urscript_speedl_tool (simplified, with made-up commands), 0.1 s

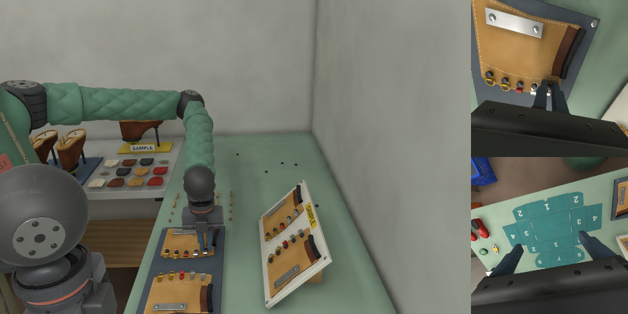R -184 384 271, 0 100 0, 1 0 100, 110. L -115 676 842, 0 100 0, 100 0 -1, 10. Base. Camera 707, -2 43 90, 100 4 0

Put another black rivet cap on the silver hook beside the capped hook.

right: speedl(in_tool([0.000, 0.000, 0.000, 0.00, 0.00, 0.00]), a=5)
right: rq_move(0)
left: speedl(in_tool([0.000, 0.000, 0.000, 0.00, 0.00, 0.00]), a=5)
left: rq_move(196)
set_base([0.000, 0.000, 0.00])
